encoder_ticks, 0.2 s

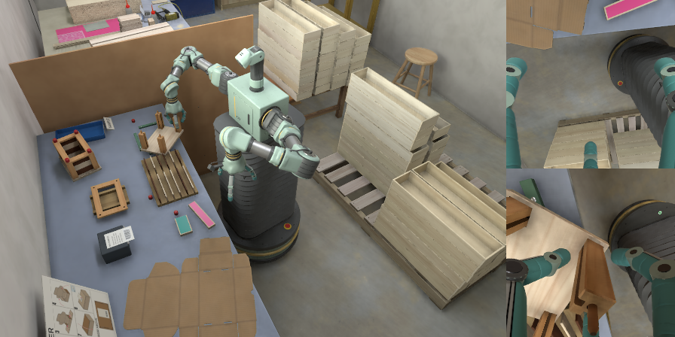R joints 102 90 -110 134 -125 100 66, 290 -402 82, 0 3 -100, -60 80 2, 52, tips 0 -34 146, 29 17 147, -29 17 147. L joints 128 65 -99 111 -117 137 -79, 382 353 319, 0 0 -100, 24 -97 0, 142, tips 0 82 147, 71 -41 147, -71 -41 147. Torso joints 308. Base. Camera 911 1228 1444, -40 -57 -72, -82 58 0
3212,3073,800,3578,626,3189,2804,52,0,-34,146,29,17,147,-29,17,147,3504,2783,922,3313,716,3610,1152,142,0,82,147,71,-41,147,-71,-41,147,308,0,0,2048

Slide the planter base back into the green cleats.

3213,3073,800,3578,626,3190,2804,32,0,-21,147,20,11,147,-19,11,147,3504,2783,922,3313,716,3610,1152,142,0,82,147,71,-41,147,-71,-41,147,308,0,0,2048
